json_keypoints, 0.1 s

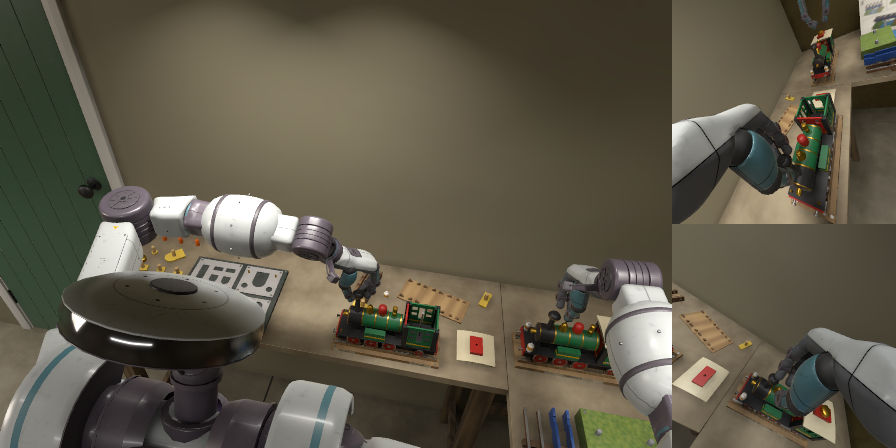R 601 -683 257, 0 -1 -100, 100 0 0, 16, tips 21 40 153, 34 76 155, 9 76 155. L 599 -178 196, 0 0 -100, -64 77 0, 22, tips 21 -37 153, 34 -79 155, 9 -80 155. Base. Camera -212 -284 1115, 75 15 -64, 21 -98 1
{"right": {"points": [601.6, -682.0, 376.7, 583.5, -682.7, 256.7, 619.3, -682.7, 256.7], "thumb": [21.3, 39.8, 153.3], "index": [34.2, 76.4, 154.9], "middle": [9.3, 75.7, 154.9]}, "left": {"points": [598.6, -178.3, 316.0, 585.1, -162.0, 196.0, 612.4, -194.6, 196.0], "thumb": [21.4, -36.7, 153.2], "index": [33.6, -79.1, 154.7], "middle": [9.2, -80.0, 154.6]}, "base": [0.0, 0.0, 0.000]}

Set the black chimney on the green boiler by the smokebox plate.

{"right": {"points": [601.4, -682.1, 376.8, 583.0, -682.7, 256.9, 619.3, -682.8, 256.8], "thumb": [21.4, 39.2, 153.3]}, "left": {"points": [599.0, -176.5, 315.0, 591.2, -167.1, 194.8, 608.8, -188.2, 195.2], "thumb": [21.6, -46.4, 151.0], "index": [32.8, -74.2, 153.5], "middle": [9.1, -75.1, 152.7]}}
